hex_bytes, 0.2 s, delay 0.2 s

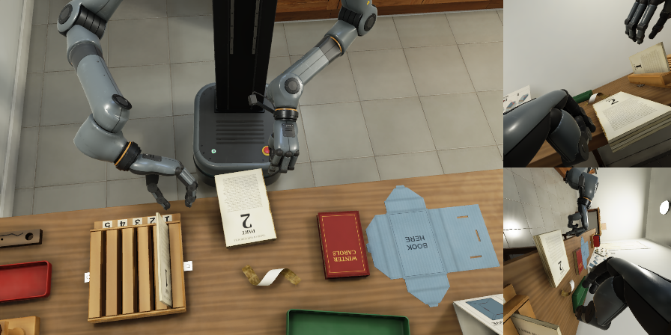R -121 939 342, 29 70 -65, 95 -11 30, 34, tips 17 23 123, 26 73 124, 6 72 124, -15 73 121. L 114 1069 479, -18 83 -52, -20 49 85, 0, tips 23 -44 81, 23 -47 124, 6 -44 75, -13 -40 67. Base. Camera 1975, 5 91 41, 100 -5 0

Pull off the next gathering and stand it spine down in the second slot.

9709C37EE7BC90289DA078017F4806800800800800800800800800800800800800800800800FFF800800800800800800800800800800800800800800800
